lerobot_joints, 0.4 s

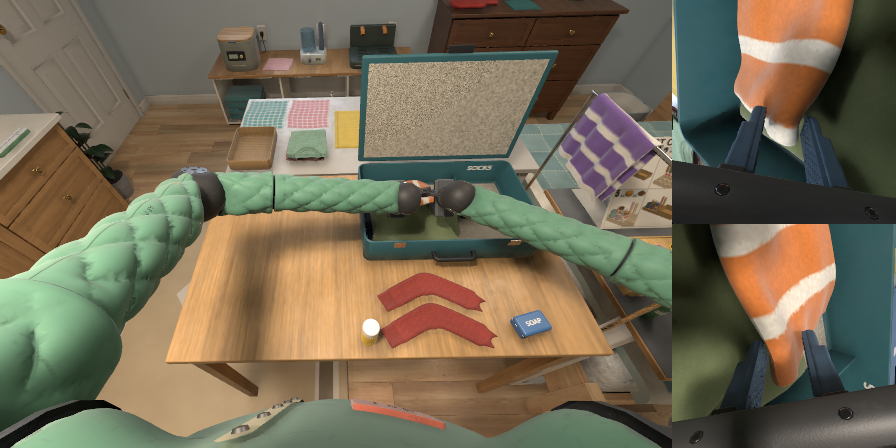R joints 40 54 -66 105 -158 55 151, 798 -343 891, 66 0 -75, 75 1 66, 32. L joints 64 9 -97 87 21 -75 3, 795 -199 893, 66 1 -75, -75 0 -66, 32. Torso joints 867. Base. Head 0 52. Camera 132 -31 1620, 61 2 -79, 0 -100 -2
{"right_j1.pos": 40.1, "right_j2.pos": 54.2, "right_j3.pos": -66.0, "right_j4.pos": 104.9, "right_j5.pos": -158.5, "right_j6.pos": 55.2, "right_j7.pos": 151.4, "right_grip.pos": 29, "left_j1.pos": 63.6, "left_j2.pos": 9.5, "left_j3.pos": -97.1, "left_j4.pos": 87.0, "left_j5.pos": 21.1, "left_j6.pos": -75.3, "left_j7.pos": 2.9, "left_grip.pos": 29, "t1.pos": 866.5, "forward.pos": 0.0, "left.pos": 0.0, "turn_left.pos": 0.0, "pan.pos": 0.1, "tilt.pos": 52.0}

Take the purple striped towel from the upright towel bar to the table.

{"right_j1.pos": 44.6, "right_j2.pos": 56.4, "right_j3.pos": -66.2, "right_j4.pos": 109.1, "right_j5.pos": -144.2, "right_j6.pos": 64.3, "right_j7.pos": 146.1, "right_grip.pos": 35, "left_j1.pos": 65.6, "left_j2.pos": 10.6, "left_j3.pos": -93.3, "left_j4.pos": 91.1, "left_j5.pos": 33.8, "left_j6.pos": -79.8, "left_j7.pos": -1.9, "left_grip.pos": 35, "t1.pos": 866.3, "forward.pos": 0.1, "left.pos": 0.0, "turn_left.pos": 0.0, "pan.pos": 0.0, "tilt.pos": 52.0}
